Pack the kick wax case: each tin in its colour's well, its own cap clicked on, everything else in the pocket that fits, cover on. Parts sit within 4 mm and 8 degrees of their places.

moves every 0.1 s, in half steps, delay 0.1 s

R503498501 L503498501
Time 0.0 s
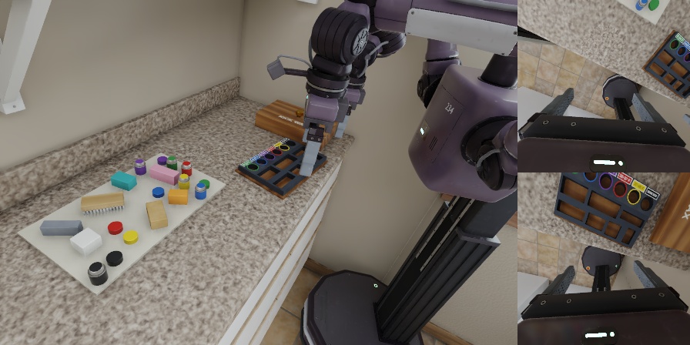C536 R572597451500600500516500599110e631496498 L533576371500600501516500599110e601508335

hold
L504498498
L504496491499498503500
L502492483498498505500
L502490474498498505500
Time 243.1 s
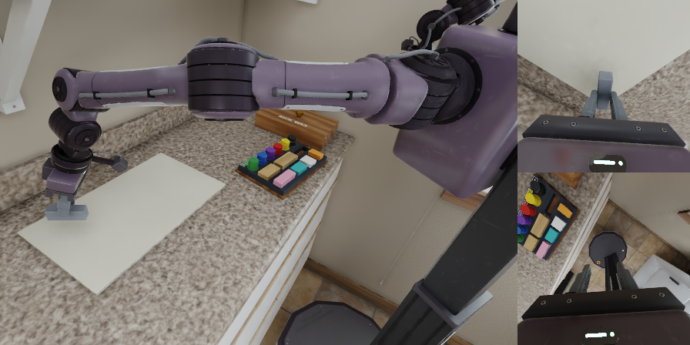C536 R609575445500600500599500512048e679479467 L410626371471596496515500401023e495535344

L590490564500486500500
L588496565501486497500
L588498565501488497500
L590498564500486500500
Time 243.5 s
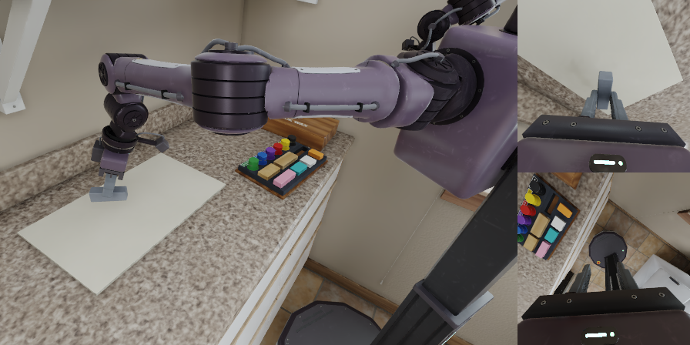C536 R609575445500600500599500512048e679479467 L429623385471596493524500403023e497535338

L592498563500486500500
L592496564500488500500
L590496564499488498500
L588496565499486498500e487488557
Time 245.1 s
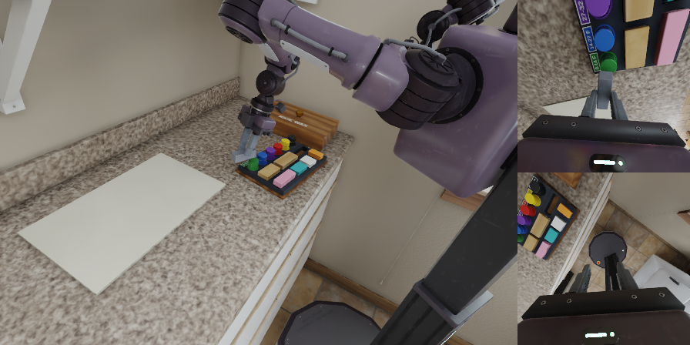C536 R609576445500600500599500512048e678478467 L507622443477596482561501421023e502518396

L590498564500486500500e561496586
L588496565502486499500e560506575
L589498562501488497500e568500570
L586496561500488500500e576502568
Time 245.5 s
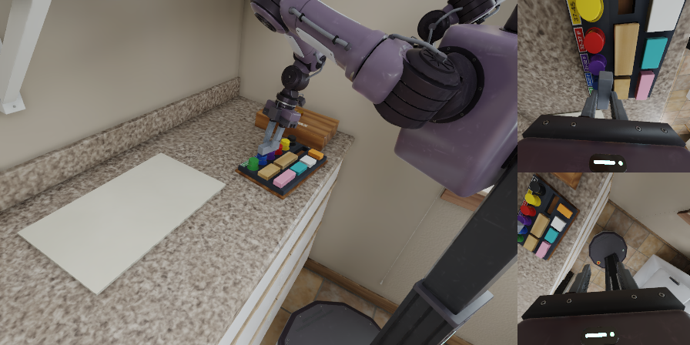C536 R609576445500600500599500512048e678478467 L527622457478596480569500428023e515517414

L587496563500486500500e584506565
L589502562502488499500e591510561
L582516558502490499500e587528554
L572528551500490500500e580546546
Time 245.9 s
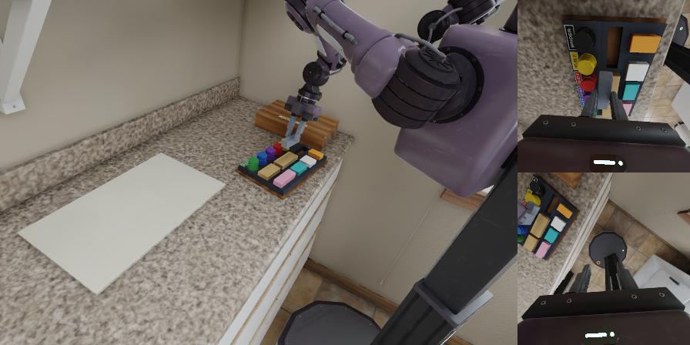C536 R609575445500600500599500512048e678478467 L546622472481596478576500435023e533517428

L544536531e556542529
L517536511
L502522499
L497506495
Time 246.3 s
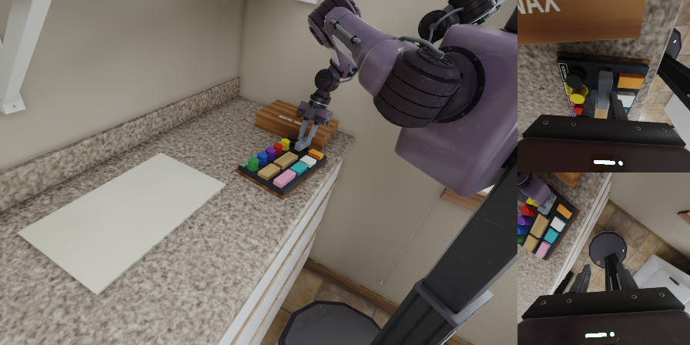C536 R610576445500600500599500512048e678478467 L557630480482595476579500438023e546526435

L498500496
hold
hold
L500498496
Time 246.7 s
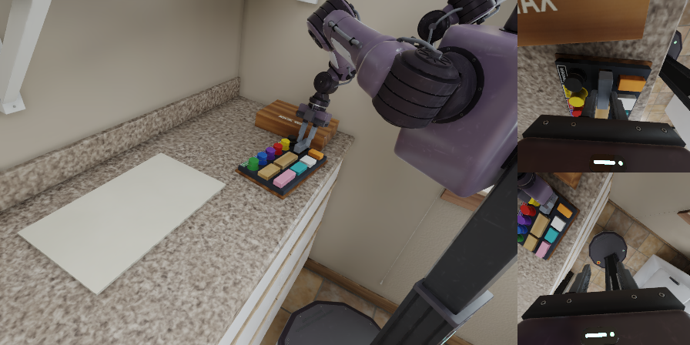C536 R609575445500600500599500512048e678478467 L557631480482596477579500438023e546527435

hold
hold
hold
hold
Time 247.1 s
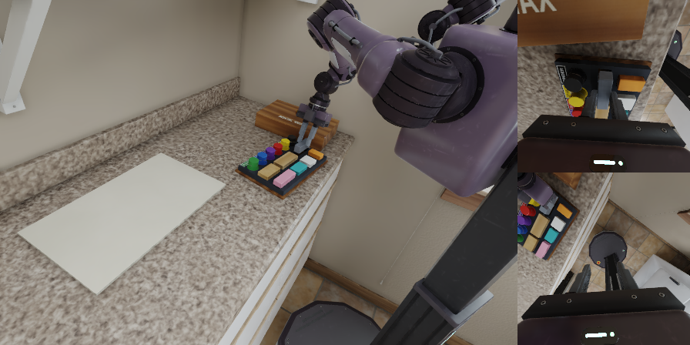C536 R609575445500600500599500512048e678478467 L557631480482596477579500438023e546526435

L498498496
L495498494
hold
L497498495
hold
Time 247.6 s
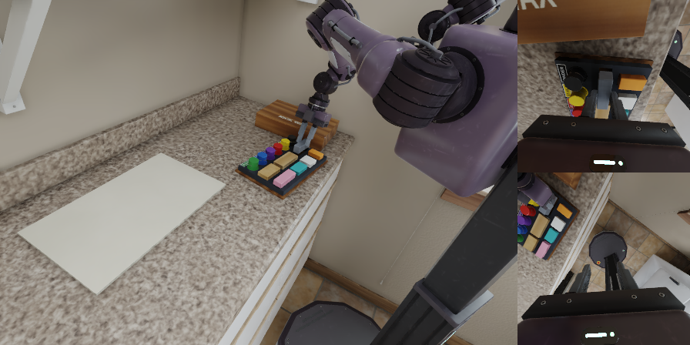C536 R609576445500600500599500512048e678478467 L556631479482596477579500438023e545526435

hold
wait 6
L501502497
L501506497500498500500
L498508496
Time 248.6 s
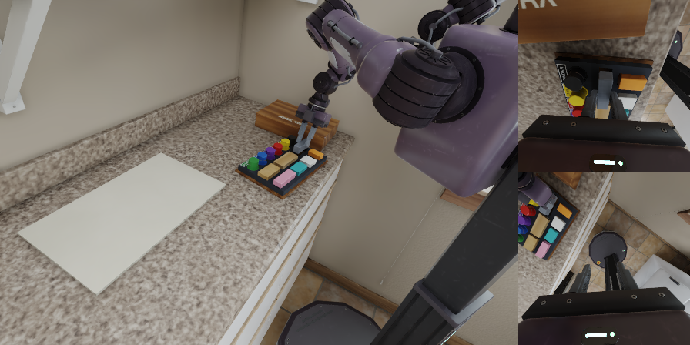C536 R609575445500600500599500512048e678478467 L556631479482596477579500438023e545527435

L498508496
L498508496
L500508496
L500508496
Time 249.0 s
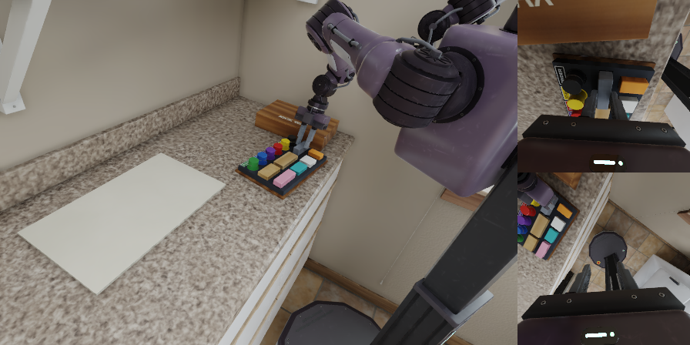C536 R609576445500600500599500512048e678478467 L556634479482596476579500439023e546528435

L501508497
L499508498
L498508496
L500508496
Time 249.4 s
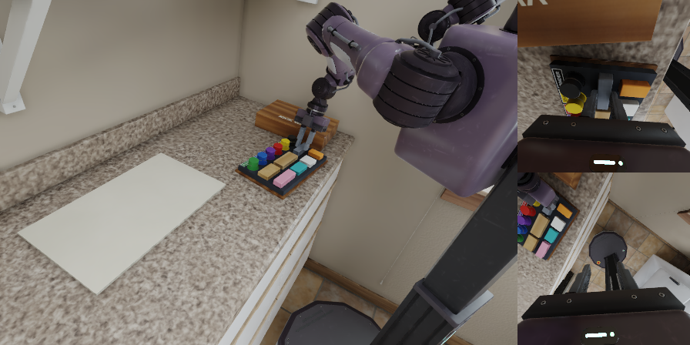C536 R609575445500600500599500512048e678478467 L556636479482596476579500439023e546530436

L500508496
hold
L501500497
hold
